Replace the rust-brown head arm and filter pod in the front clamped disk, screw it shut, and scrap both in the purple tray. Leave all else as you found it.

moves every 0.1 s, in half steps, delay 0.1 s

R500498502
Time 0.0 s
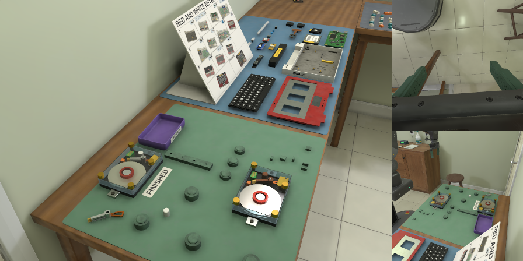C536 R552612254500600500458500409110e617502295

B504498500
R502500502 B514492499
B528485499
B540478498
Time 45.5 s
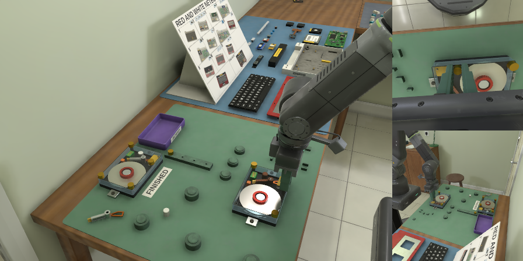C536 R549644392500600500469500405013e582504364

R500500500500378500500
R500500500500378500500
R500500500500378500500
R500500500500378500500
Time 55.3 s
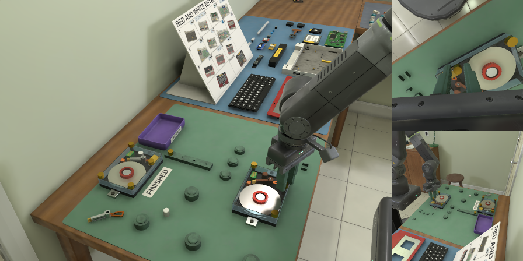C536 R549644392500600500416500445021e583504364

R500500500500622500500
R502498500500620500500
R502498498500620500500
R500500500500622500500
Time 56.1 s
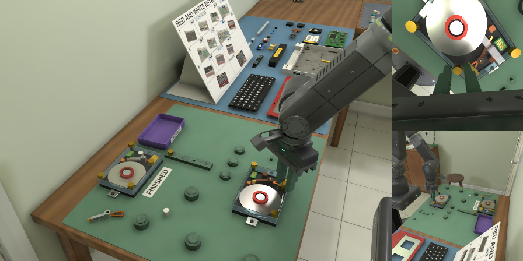C536 R549644392500600500475500597021e583504364

R500500500500574500500
R502500498500532500500
R502500498500510500500
hold
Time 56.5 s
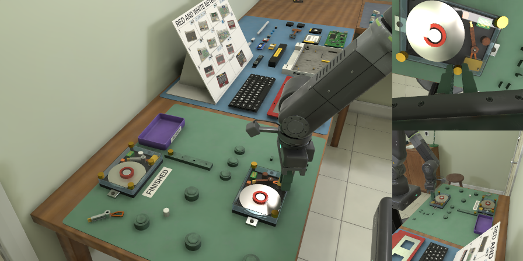C536 R549644392500600499510501599013e583504364

hold
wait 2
R502500500500450500500
R502500500502400500500
R502500500502380500500
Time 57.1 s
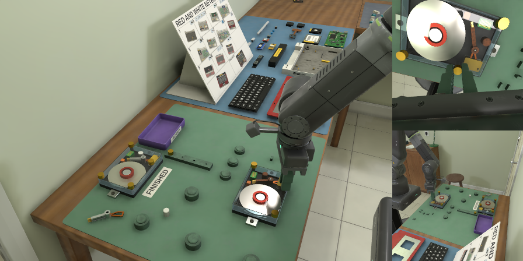C536 R549644392500600499497501600013e583504364

R502500500500378500500
R502500500500378500500
R502500500500378500500
R502500500500378500500
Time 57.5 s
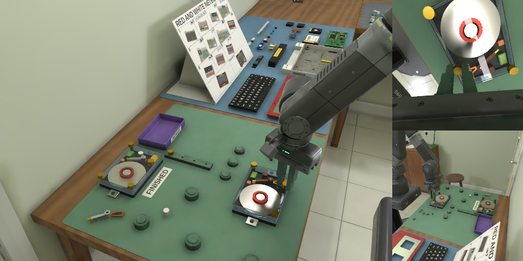C536 R549644392500600500414500551013e583504364

R500500500500378500500
R500500500500378500500
R500500500500378500500
R500500502500378500500
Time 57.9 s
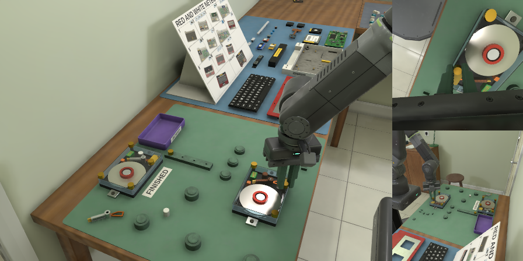C536 R549644392500600500406500465013e583504364

R500500500500378500500
R500500500500378500500
R500500500500378500500
R500500500500378500500
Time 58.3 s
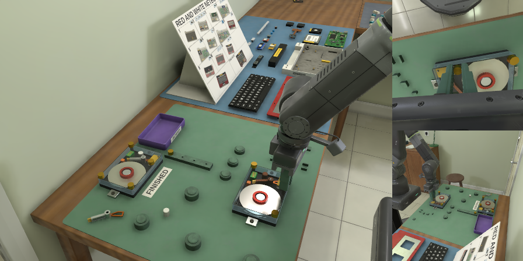C536 R549644392500600500459500409013e583504364

R500500500500378500500
R500500500500378500500
R500500500500378500500
R500500500500378500500
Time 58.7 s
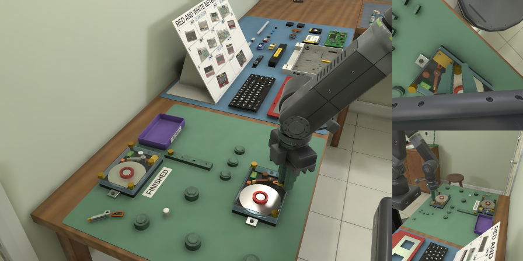C536 R549644392500600500545500411013e583504364

R500500500500378500500
R500500500500378500500
R500500500500378500500
R500500500500378500500
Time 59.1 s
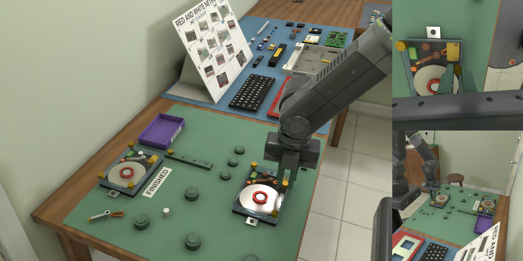C536 R549644392500600500598500480013e583504364

R500500500500378500500
R500500500500378500500
R502500500500386500510
R502500500500428500508
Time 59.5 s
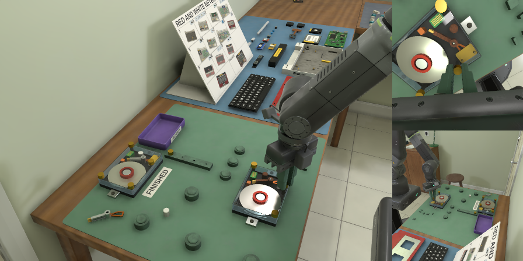C536 R549644392500600500577500564013e583504364

R502500500500472500500
hold
hold
hold
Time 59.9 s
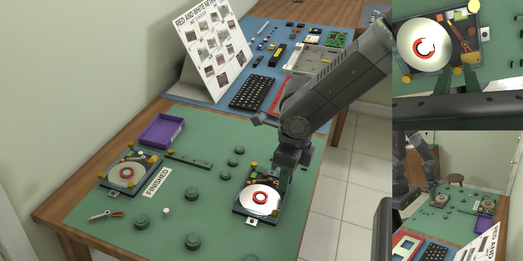C536 R549644392500600500552500585021e583504364

R500498500500508500500
R500498498500550500500
R500500498500596500500
R502500500500616500500
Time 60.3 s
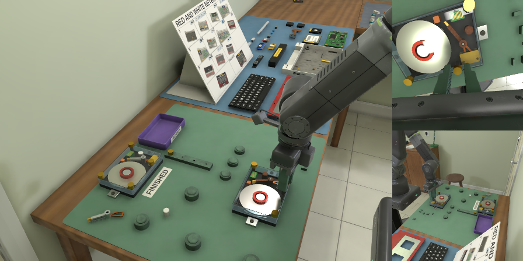C536 R549644392500600500564500577021e583504364

R502500500500620500500
R500498500500622500500
R500498500500622500500
R500500500500622500500
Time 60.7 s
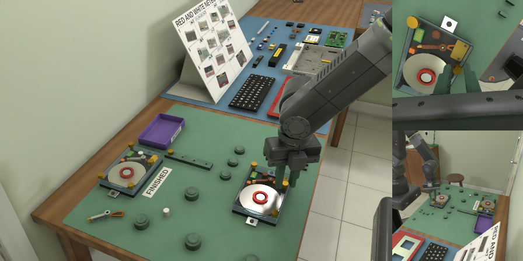C536 R549644392500600500600500500021e583504364

R502500500500620500500
R502500500500620500500
R502498500500622500500
R500500498500622500500
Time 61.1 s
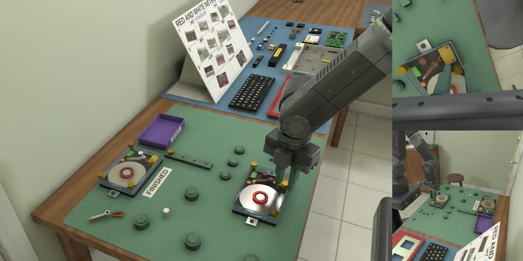C536 R549644392500600500554500416021e583504364

R500500498500622500500
R502500500500620500500
R502498500500620500500
R500498500500622500500
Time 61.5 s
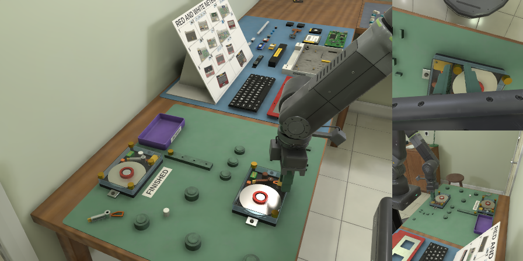C536 R549644392500600500479500402021e583504364

R500500500500622500500
R502500500500622500500
R502500500500622500500
R500498500500620500500
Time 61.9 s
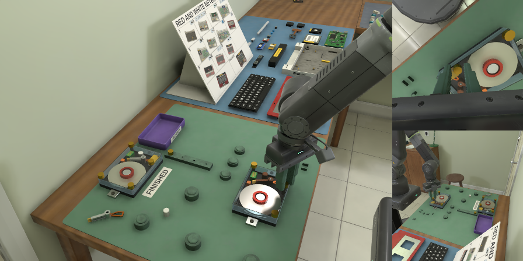C536 R549644392500600500411500455021e583504364

R500500500500620500500
R502500498500622502500
R502500498500622500500
R502498500500620500500
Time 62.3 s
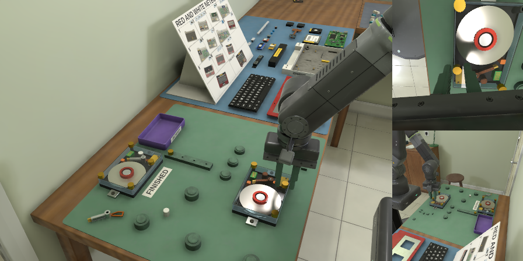C536 R549644392500600500409500541021e583504364

R500498500500620500500
R500500500500622500500
R500500500500614500479
R502500500500576500500
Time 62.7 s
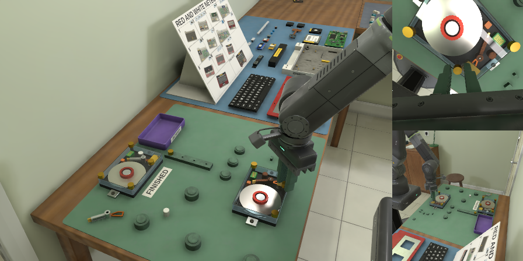C536 R549644392500600500475500597021e583504364

R502498500500534500500
hold
hold
hold
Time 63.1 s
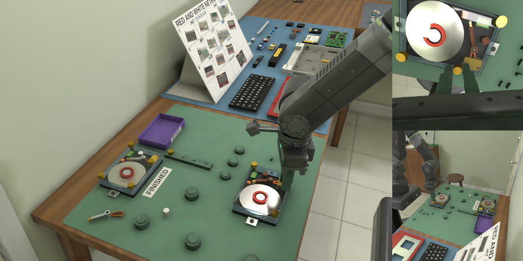C536 R549644392500600499510501600013e583504364

hold
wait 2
R500500500500452500500
R500500500500402500500
R500500500500380502500
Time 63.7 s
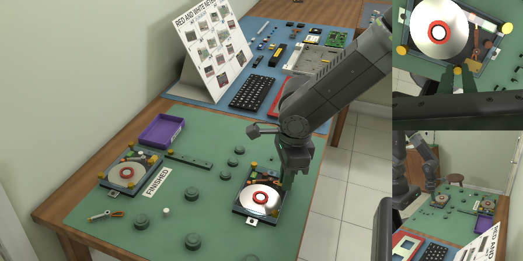C536 R549644392500600500486500599013e583504364

R500500500500378502500
R502500500500378500500
R500500500502378500500
R500500500500378500500
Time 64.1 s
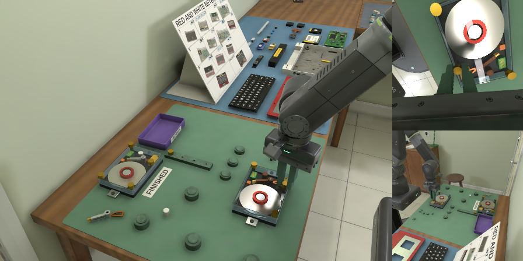C536 R549643392500600500414500551013e583504364

R500500500500378500500
R500500500500378500500
R500500500500378500500
R500500500500378502500
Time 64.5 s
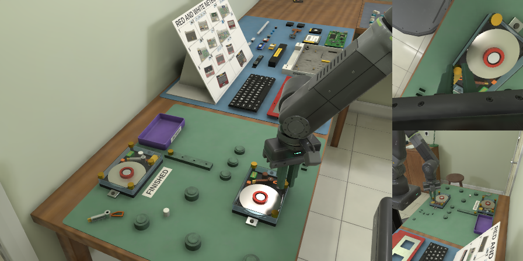C536 R549643392500600500406500465013e583504364

R500500500500378502500
R500500500500378500500
R500500500500378500500
R500500500500378500500
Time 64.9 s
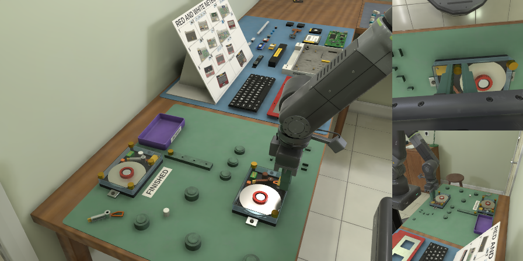C536 R549643392500600500469500405013e583504364

R500500500500378500500
R500500500500378500500
R500500500500378502500
R500500500500378502500
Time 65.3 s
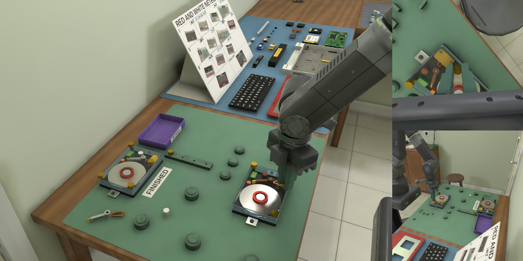C536 R549643392500600500564500423013e583504364

R500500500500378500500
R500500500500378500500
R500500500500378502500
R500500500500378502500
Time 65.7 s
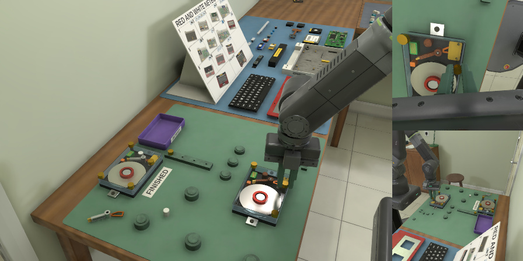C536 R549643392500600500600500491013e583504364

R500500500500378500500
R500500500500378500500
R500500500500386500510
R500500500500426500508
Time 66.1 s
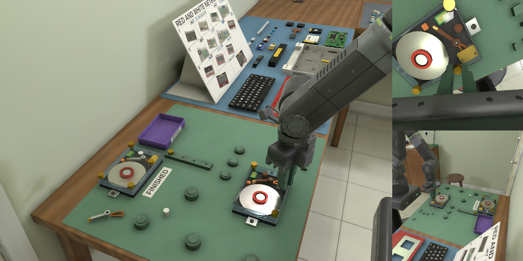C536 R549643392500600500570500571013e583504364

hold
hold
R502500500500508500500
R502500500500550500500
